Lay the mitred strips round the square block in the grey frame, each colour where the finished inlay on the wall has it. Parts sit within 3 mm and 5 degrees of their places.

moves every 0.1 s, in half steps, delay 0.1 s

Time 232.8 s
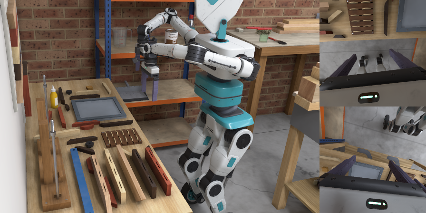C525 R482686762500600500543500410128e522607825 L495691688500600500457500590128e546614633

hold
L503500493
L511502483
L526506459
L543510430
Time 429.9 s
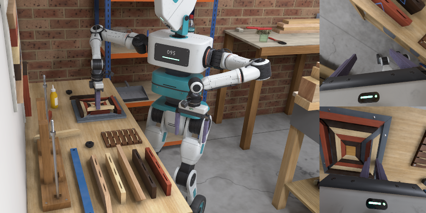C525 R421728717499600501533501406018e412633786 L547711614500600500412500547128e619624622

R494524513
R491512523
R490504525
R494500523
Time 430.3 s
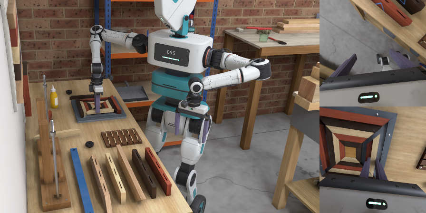C525 R419734720499600501533501406018e412633786 L547711614500600500412500547128e619624622

R495500518
hold
R503500491
R508502476
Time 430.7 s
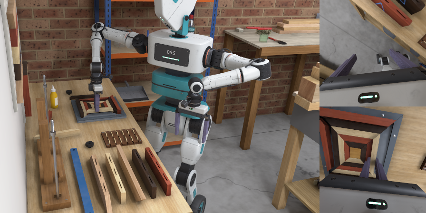C525 R419734724499600501533501406018e414631788 L547711614500600500412500547128e619624622

R508512476
R505522482500500500516
R503518491
R501510497
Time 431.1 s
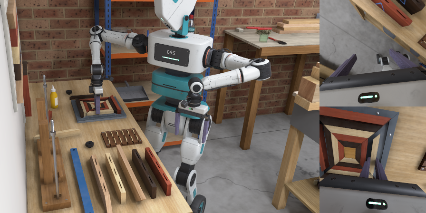C525 R420737719500600501533501406018e411635785 L547711614500600500412500547128e619624622

hold
hold
hold
hold
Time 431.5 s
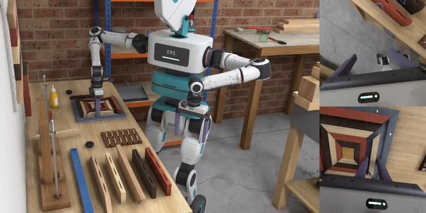C525 R420738719499600501533501406034e411636784 L547711614500600500412500547128e619624622

hold
R500488500
R499472498
R493454490
R488444477501498502500
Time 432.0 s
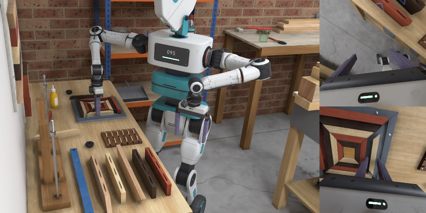C525 R420735719499600501533501406034e412634785 L547711614500600500412500547128e619624622

R471442452499498503500
R455448427498496504500
R443468413497496507500
R440488408497496507500
